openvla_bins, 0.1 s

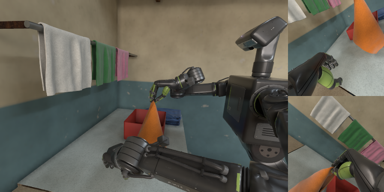R 44 20 688, -49 83 28, -85 -53 7, 0, tips 16 37 125, 22 52 126, 3 48 126, -13 47 121, -28 49 109. L -74 251 492, -6 87 48, 53 44 -73, 40, tips 15 -19 124, 21 -74 125, 4 -74 125, -13 -75 121, -28 -76 110. Base. Camera 487, 4 -98 -21

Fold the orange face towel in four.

128 128 128 128 128 128 0 128 128 128 128 128 128 128 128 128 128 128 128 128 128 128 128 128 128 128 128 128 106 128 128 128 128 128 128 128 128 128 128 128 128 128 128 128 128 128 128
